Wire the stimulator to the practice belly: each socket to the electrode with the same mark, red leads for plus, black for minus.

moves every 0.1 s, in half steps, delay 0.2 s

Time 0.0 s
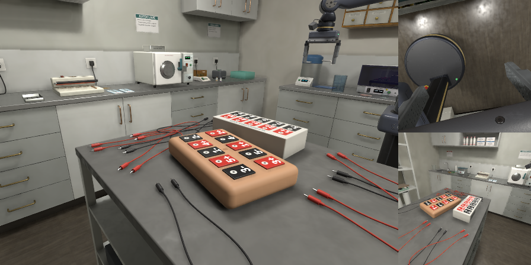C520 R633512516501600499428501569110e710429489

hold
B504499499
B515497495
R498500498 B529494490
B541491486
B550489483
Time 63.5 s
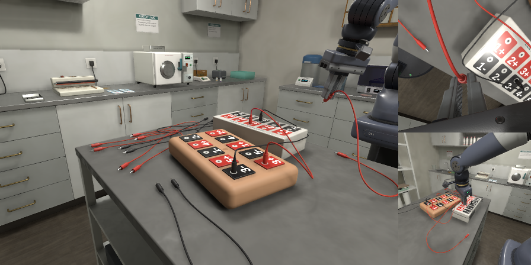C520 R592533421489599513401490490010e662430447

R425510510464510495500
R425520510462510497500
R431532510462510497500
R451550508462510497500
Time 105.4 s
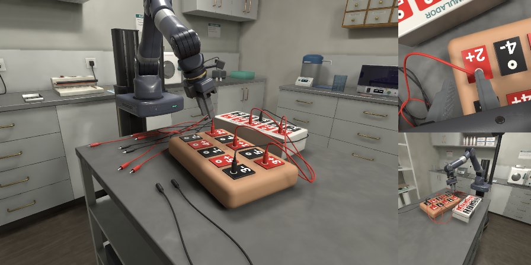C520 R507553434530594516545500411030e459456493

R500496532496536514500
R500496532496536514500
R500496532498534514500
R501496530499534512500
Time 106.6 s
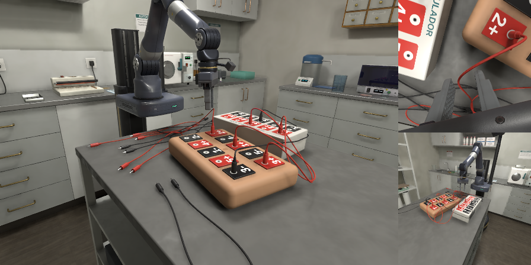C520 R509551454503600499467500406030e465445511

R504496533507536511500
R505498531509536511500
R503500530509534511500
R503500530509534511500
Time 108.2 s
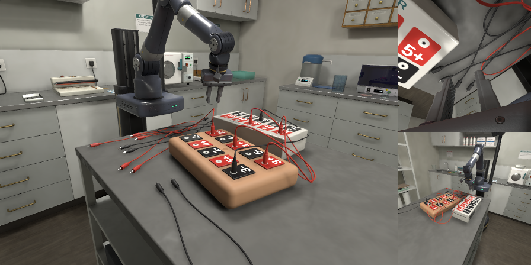C520 R514550480494592538401500485030e470448511

R503500527514536500500
R503502527512534497500
R503504527512534497500
R502502520510528497500
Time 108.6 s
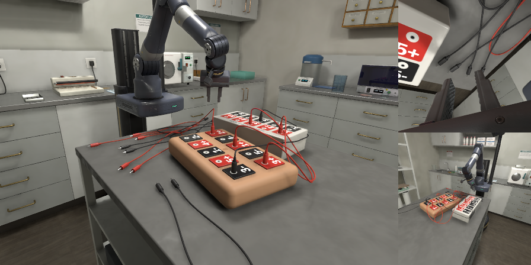C520 R515551486506588547401500513030e468447510

hold
hold
hold
R501502512506514499500
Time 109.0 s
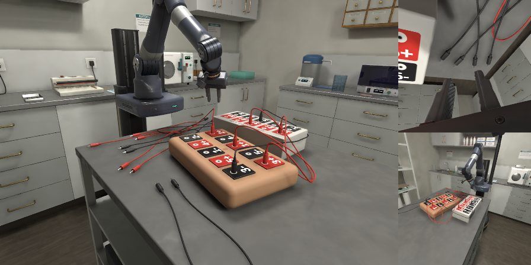C520 R516551489513586550403500525030e467446510

R503506523512530497500
R503510525513536493500
R503510523511536493500
R501512522511534493500
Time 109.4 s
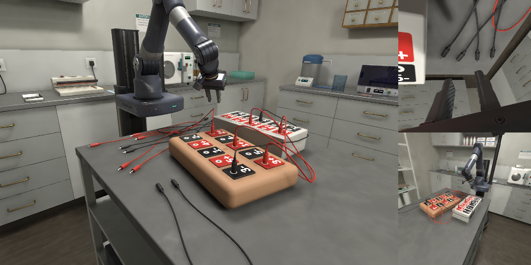C520 R517553493526581552411500545030e465445510

R502516520513534491500
R502520516511536491500
R501522512509536491500
R501522510509534489500
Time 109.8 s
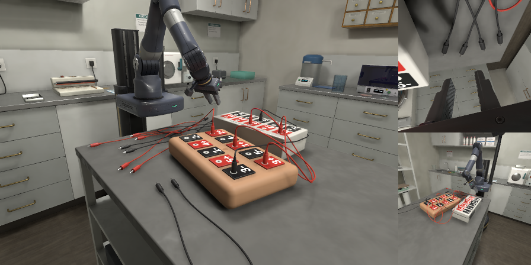C520 R517556497542575550424500565030e463445510

R499522506509534489500
R500524504509536489500
R500526500507536489500
R500526498506536487500
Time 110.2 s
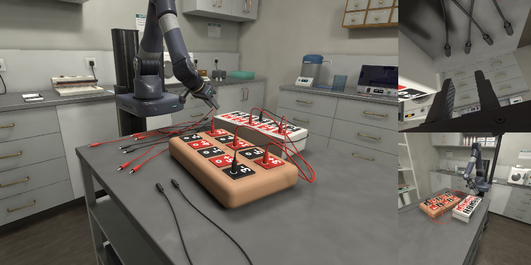C520 R517562498560568541444499583030e461446507

R500526498506534487500
R498526500506534487500
R500524500506536487500
R500520498504536486500
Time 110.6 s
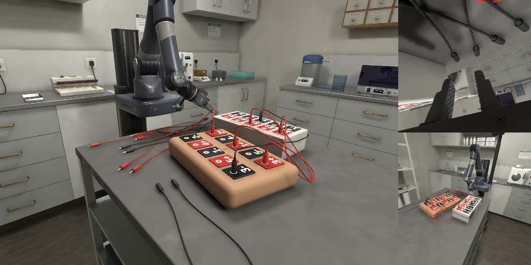C520 R518568498576560526468500595030e462450501

R498514498502532486500
R498508498501520492500
R498502500500508498500
hold
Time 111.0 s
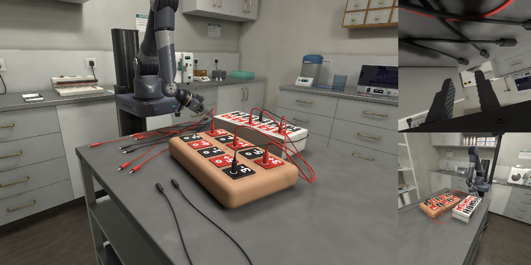C520 R517571497584553509489500599030e465455497

hold
R528502503500502500500
R556508506500504500500
R555516508500504500500
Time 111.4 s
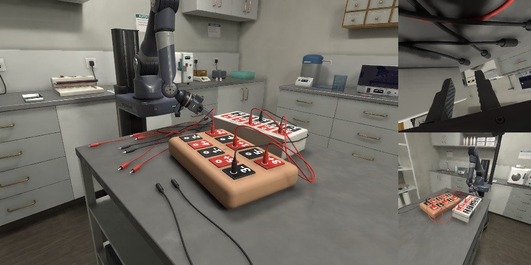C520 R521572498584553508491500600030e467456498

R541520507500506498500
R526526505
R516528502
R506524501
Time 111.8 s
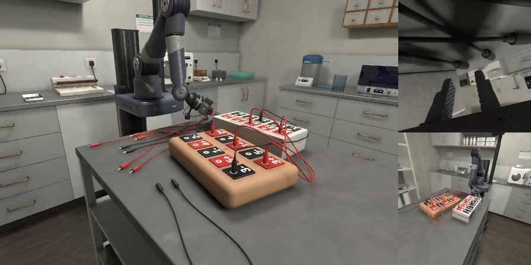C520 R529576499585553505494500600030e476461499

R500516500
R498508500
hold
hold
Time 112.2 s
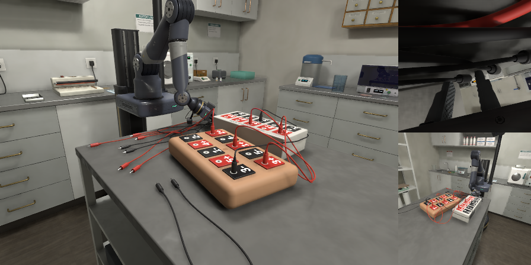C520 R530580499585552505494500600030e479464498

R498504500500500502469
hold
hold
hold
hold
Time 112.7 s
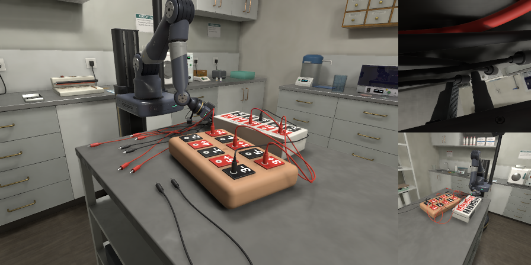C520 R530580500585553506494499600012e479464498

hold
hold
hold
R498488498
R498472498498500504500
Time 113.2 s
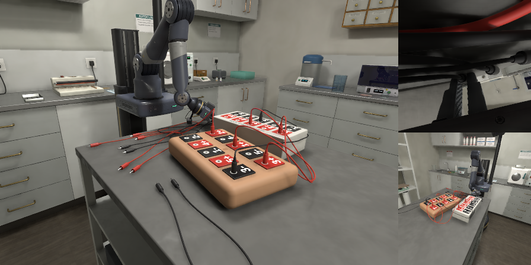C520 R530580499585552506494499600010e479464498

R500454502491492511500
R500444504482484518500
R500440504479480522500
R500440504479480524500
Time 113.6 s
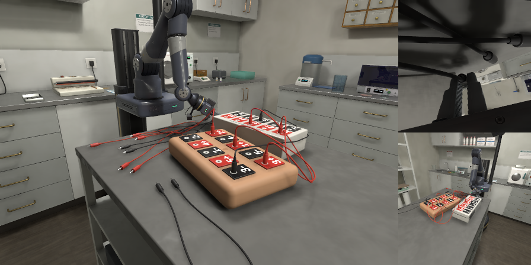C520 R531573499581558506490504599010e474453506

R500440504479480524500
R500440504477480522500
R498440502477480522500
R500440502479480524500
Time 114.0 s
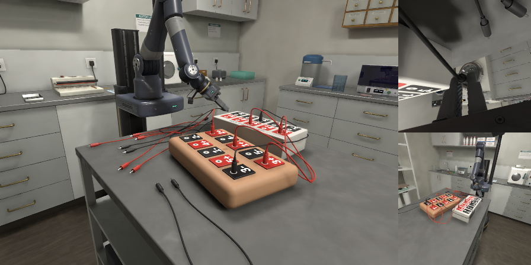C520 R531560500569572507473516595010e464439522

R500442498479480524500
R501444494479480524500
R503444490479480524500
R508446485479480524500
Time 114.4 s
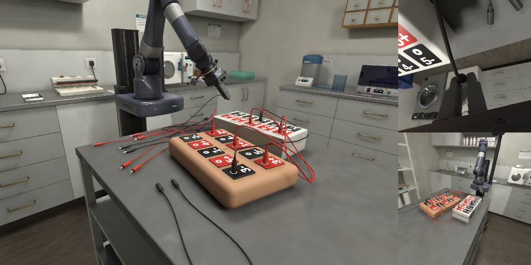C520 R531547500555583504455525586010e457432533

R511454475479480524500
R516460466477482524500
R521468458477482524500
R524478452477480524500
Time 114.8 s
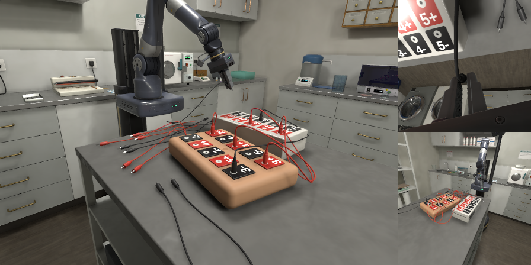C520 R534536495539592497438529573010e456431537

R526490451479480524500
R526498451479480522500
R526504449477480522500
R526510449477480522500
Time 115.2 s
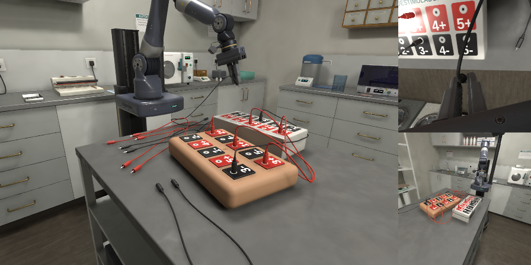C520 R540532485524596487423527558010e464435533

R526518453477480522500
R523526454477480524500
R518538462477480524500
R511548473479480522500
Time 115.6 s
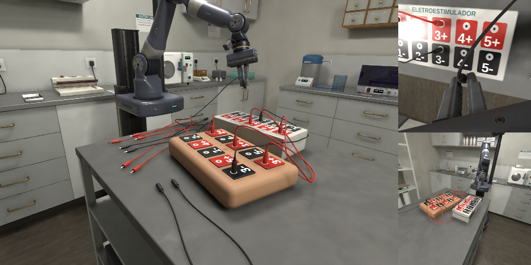C520 R546536474510596473411521541010e476442528

R504554484479480522500
R501556494477480522500
R496550500477480522500
R494538501480482520500
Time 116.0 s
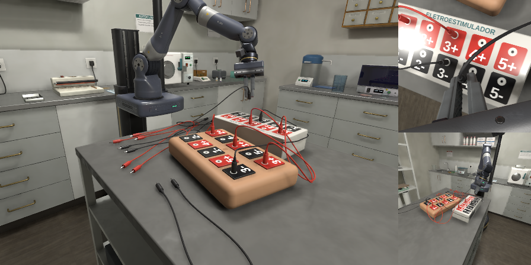C520 R548547469499591459403510524010e485449527

R496518500488490513500
hold
hold
hold
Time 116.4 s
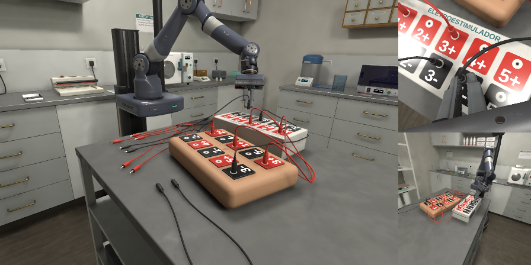C520 R548554469493585448401500513010e490453528

hold
hold
R496498502
hold
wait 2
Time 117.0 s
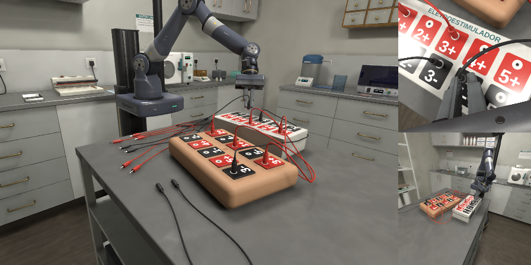C520 R548554469493585448401500513010e489453528

hold
R496512500
R496524498
R498522498
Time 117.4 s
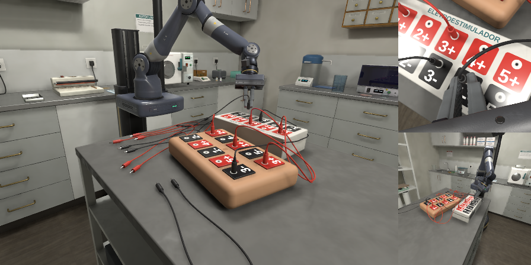C520 R548554469493585448401500513010e490453527

R498512500
R498508500
R496508500
R496508500
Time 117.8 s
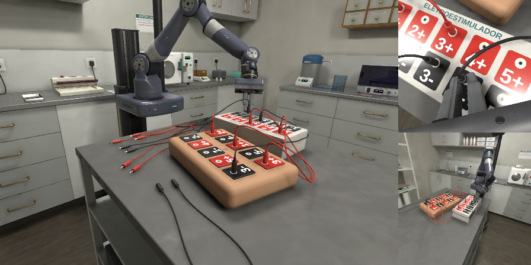C520 R548558469493585448401500513010e491455527

R498510502
R498514502
R498518502
R498520502
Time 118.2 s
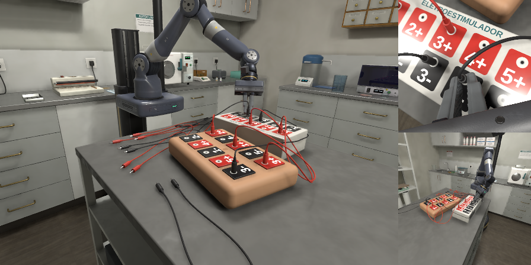C520 R548560469493585448401500513010e492456526

R498522502
R498518502
hold
hold
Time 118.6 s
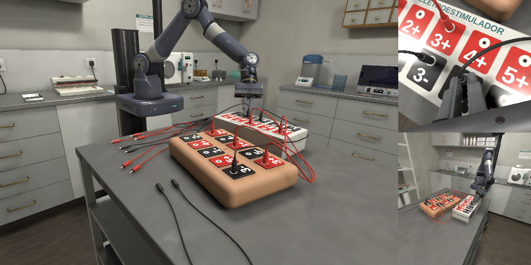C520 R548562469493585447401500513010e493457526

hold
hold
R496508502
R496502502
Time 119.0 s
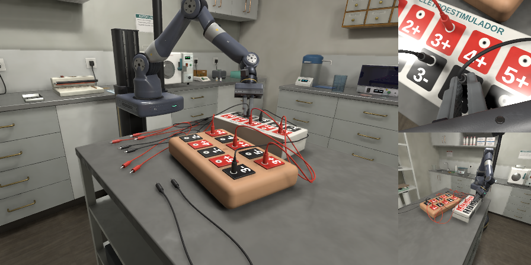C520 R548562469493584447401500513010e493457526

R498498502
R498496502
R498494502
hold
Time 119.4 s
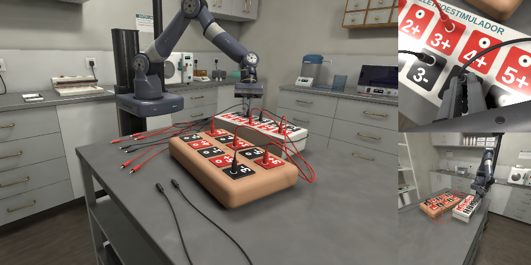C520 R548562468493585448401500513010e493457526

hold
R498494502500500500518
hold
hold
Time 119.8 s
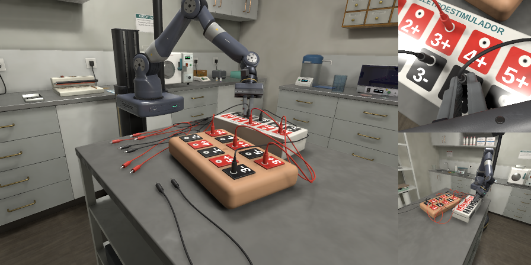C520 R548562468493585448401500513011e493457526

hold
hold
hold
R498494504
R497486510
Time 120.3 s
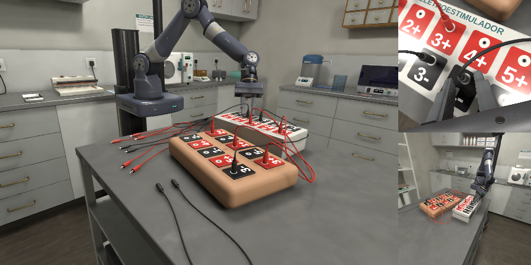C520 R548562469493585448401499513028e493456526

R496474516
R496466522
R491466529505504494500
R484472532516510486500
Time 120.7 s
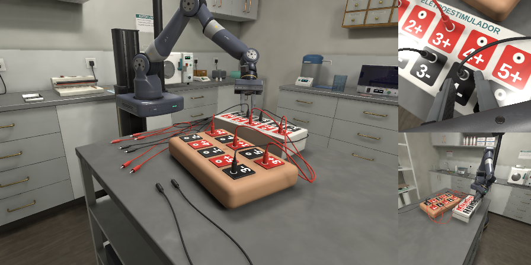C520 R547557472493585448401500513028e491453529

R476478533524514481500
R470482535527516479500
R466486534527518479500
R466490532526518481500
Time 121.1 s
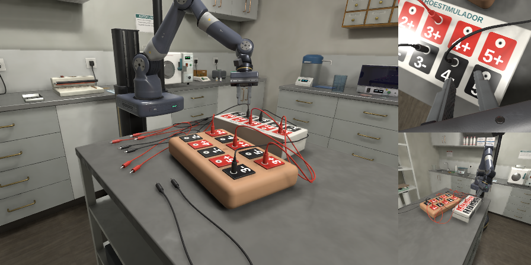C520 R543552479500593462403509523028e482446530

R466492530526516481500
R466494532527516479500
R464494530527516479500
R464496530526516481500
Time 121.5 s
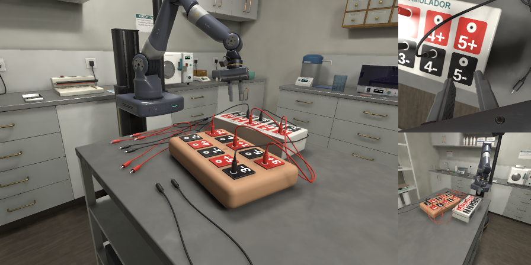C520 R536550486511597480409518539028e472439531

R464496530524516481500
R464498530525518479500
R462500530527518479500
R463502528526516481500
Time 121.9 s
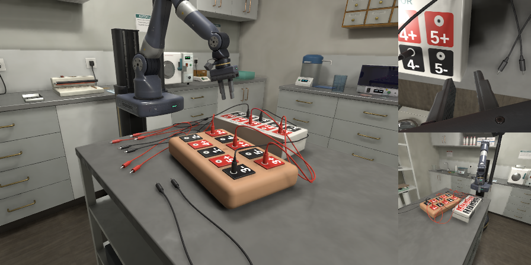C520 R529550493525597497419523554028e463435532

R465504528526516481500
R467508528527516479500
R467514526527516479500
R469520525527516479500
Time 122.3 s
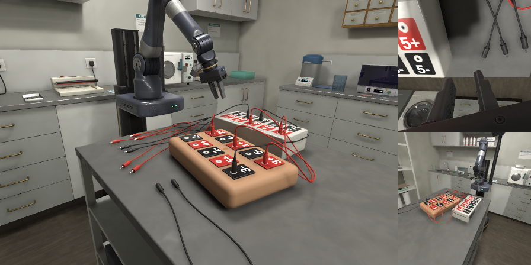C520 R521551499540591511430522568028e457433531

R473528523527516479500
R478534518527516479500
R485536510526518481500
R492540503524518481500
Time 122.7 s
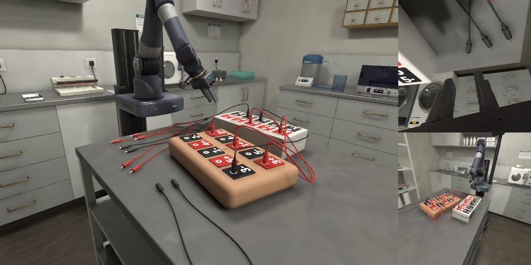C520 R515557504556580523443517580028e456436523

R496544500525516479500
R496544498527516479500
R496540498527516479500
R498532498525516479500
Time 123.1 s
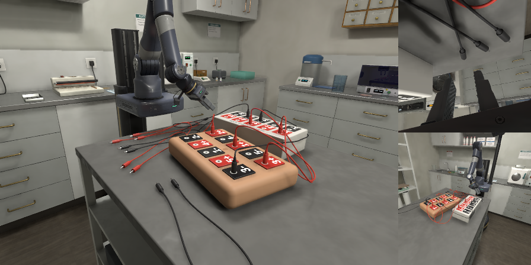C520 R514566504570565528456508590028e461446507

R498518498518514484500
hold
R498500502502502498500
hold
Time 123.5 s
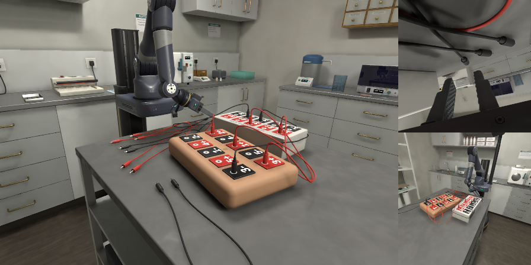C520 R514571504580553529466500594028e462455495

hold
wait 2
R502500502
hold
hold
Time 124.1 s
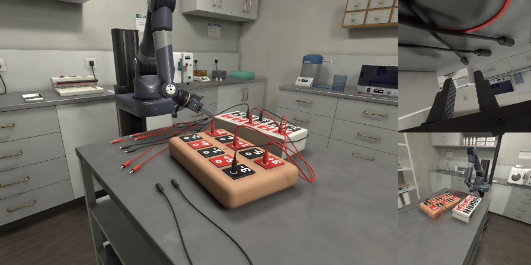C520 R514571504580553529466500594028e462455495

hold
R525504511500498500500
R550510522500496500500
R554516524500494500500
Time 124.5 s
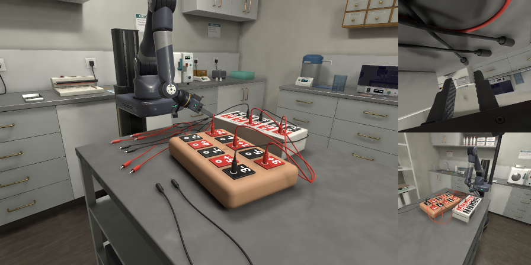C520 R516571505580553530465500594028e464456496

R538522518500496500500
R523528511
R513530506
R506524503
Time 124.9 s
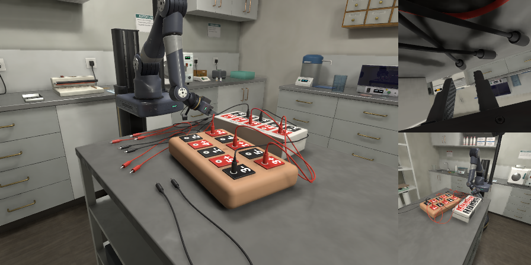C520 R525576509578553532462500593028e474461497

R500516502
R498508502
hold
R498504500500500500472
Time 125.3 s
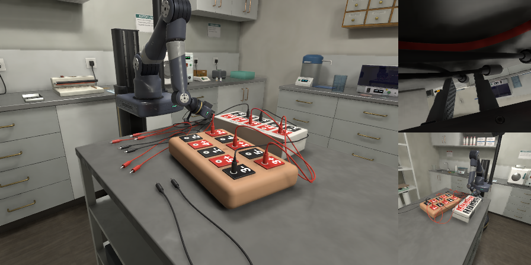C520 R526580509579553532462500593028e476464495

hold
hold
hold
hold
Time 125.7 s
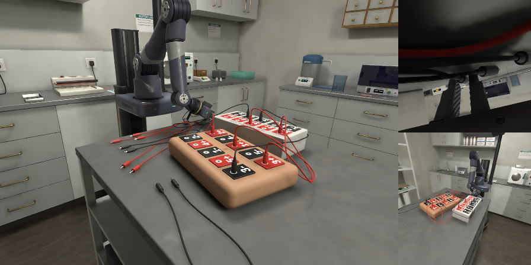C520 R526580510579552533462499592011e476465495

hold
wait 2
R500482496
R500456496498500504500
R500426502495490509500
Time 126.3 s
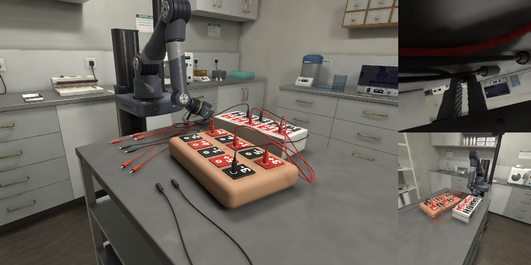C520 R526580510579552533462499593010e475463496

R500408504492482515500
R500402504490484519500
R498402502489488523500
R498404496487490525500
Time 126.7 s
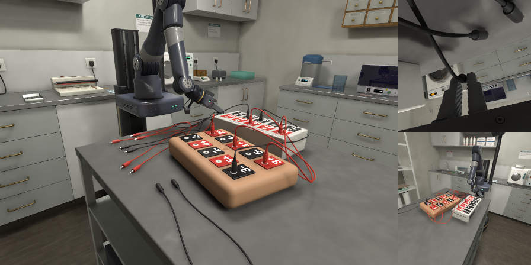C520 R526560509570562536454500589010e466445512

R498406486485492526500
R495412469485496526500
R494424449485496526500
R494446431485496526500
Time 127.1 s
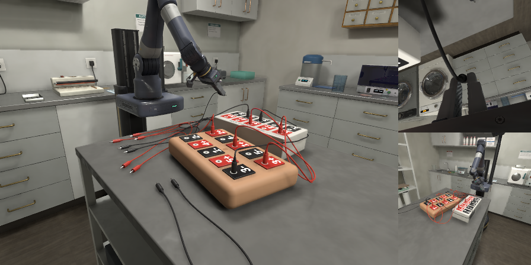C520 R526542507556576533448500586010e454433530

R492464414485498526500
R491482406485498526500
R491496404483498526500
R491502402483498524500
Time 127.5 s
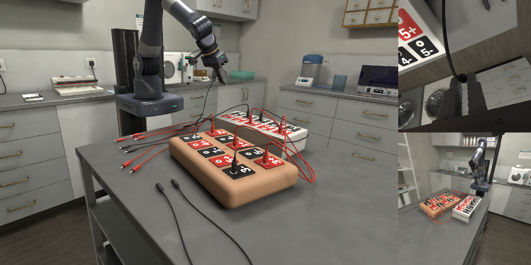C520 R525531491539589525446500584010e455434528

R491502404483498524500
R491502404483498524500
R491502404483498526500
R489502404481500526500
